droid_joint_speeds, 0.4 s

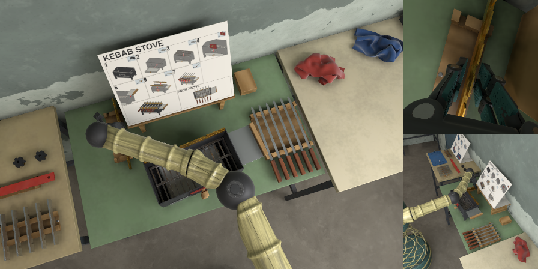R joints 91 6 82 53 75 80 55, 1022 36 35, 31 -18 -93, -14 -98 14, 24. Torso joints 523. Base. Camera 540 -104 1221, 26 -13 -96, -43 -90 0

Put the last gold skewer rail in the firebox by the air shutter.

[0.00, 0.00, 0.00, -0.01, 0.00, 0.00, 0.00, 1.00, 0.000, 0.000, 0.000, 0.000]
